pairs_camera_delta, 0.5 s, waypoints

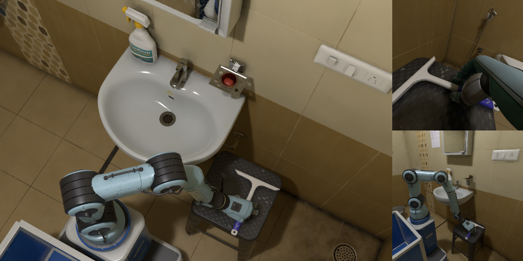R 209 310 2031, 24 15 96, 89 35 -28, 16, tips 18 38 147, 28 71 149, 7 72 148, -12 48 75, -25 47 68. Camera 2456, 1 -38 -93

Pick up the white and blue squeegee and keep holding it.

position x=-1 y=-9 z=-33 rotation rx=+1.8 ry=+0.7 rz=-0.2 grip=-15 thumb thumb_x=+1 thumb_y=+13 thumb_z=-4 index index_x=-1 index_y=-9 index_z=-2 middle middle_x=+0 middle_y=-6 middle_z=-2 ring ring_x=+0 ring_y=+0 ring_z=-5 little little_x=+0 little_y=+1 little_z=-5
